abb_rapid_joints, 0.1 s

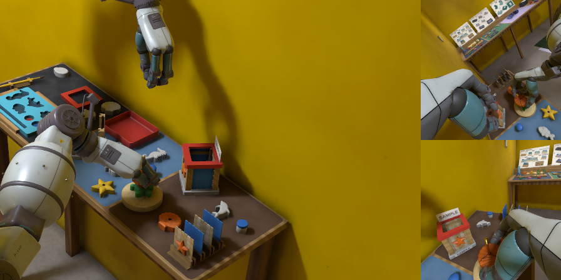R joints 32 12 -58 103 -24 -92 125, 626 73 83, 53 32 -79, 53 -85 1, 34, tips 22 20 153, 22 95 155, 9 54 90. L joints 100 53 -102 95 116 -49 -46, 678 196 283, 0 0 -100, -25 97 0, 11, tips 22 -40 153, 34 -72 154, 9 -71 154. Torso joints 561. Base. Camera 205 -1217 1166, 34 74 -58, 93 -35 10
T_ROB_R: MoveAbsJ [31.5,12.4,-57.7,103.4,-23.9,-91.8,125.2], vmax, fine, tool0;
T_ROB_R: g_MoveTo 34.0;
T_ROB_R: Set_thumb [21.5,20.1,153.1];
T_ROB_R: Set_index [21.7,94.6,154.7];
T_ROB_R: Set_middle [8.7,54.4,89.8];
T_ROB_L: MoveAbsJ [99.8,53.5,-102.4,95.4,115.6,-49.4,-45.5], vmax, fine, tool0;
T_ROB_L: g_MoveTo 10.8;
T_ROB_L: Set_thumb [22.3,-40.0,152.7];
T_ROB_L: Set_index [33.8,-71.5,154.5];
T_ROB_L: Set_middle [9.1,-70.7,154.1];
Set_torso [561.2];
Set_base [0.0,0.0,0.0];

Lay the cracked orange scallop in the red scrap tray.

T_ROB_R: MoveAbsJ [31.6,12.4,-57.6,103.7,-23.8,-92.1,125.0], vmax, fine, tool0;
T_ROB_R: g_MoveTo 19.0;
T_ROB_R: Set_thumb [21.5,31.1,152.1];
T_ROB_R: Set_index [22.7,83.6,153.7];
T_ROB_R: Set_middle [8.7,54.3,85.8];
T_ROB_L: g_MoveTo 0.0;
T_ROB_L: Set_thumb [23.8,-49.0,150.5];
T_ROB_L: Set_index [33.1,-65.8,152.6];
T_ROB_L: Set_middle [8.9,-67.4,152.8];
